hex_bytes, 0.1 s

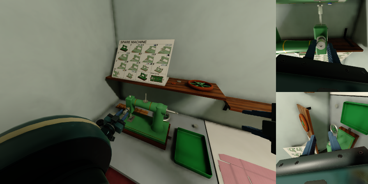R 335 204 205, 16 50 85, -8 86 -50, 37. L -89 387 456, 42 2 91, -88 -25 41, 31. Base. Head 44 27. Camera 1358, 0 46 89, 100 0 0

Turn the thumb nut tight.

800800800800800800AAD8028067FF8117EA5D2D9E800800800800800
